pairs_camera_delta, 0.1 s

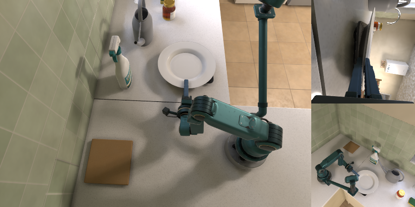R 137 -91 870, 10 -82 56, -1 -57 -82, 5. Camera 793, -3 -42 -91

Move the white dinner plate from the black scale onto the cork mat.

position x=+0 y=+0 z=-1 rotation rx=+0.2 ry=+0.0 rz=+0.0 grip=-5
